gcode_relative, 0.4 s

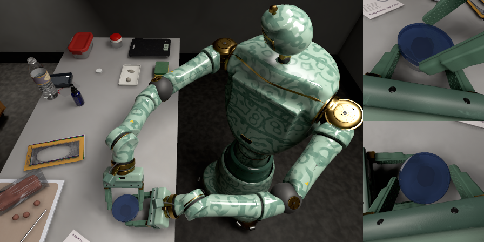R 722 -75 43, 42 40 -81, 71 -70 2, 84. L 712 -59 14, 63 -69 -37, -74 -68 1, 73. Camera 788 238 788, -44 -45 -78, -71 70 0

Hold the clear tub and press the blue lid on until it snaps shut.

T1 G91 G1 X-0.2 Y-0.7 Z0.1 A0.0 B0.0 C0.0 S99.4
T2 G91 G1 X-0.9 Y0.2 Z0.0 A-0.2 B-0.1 C0.1 S97.3
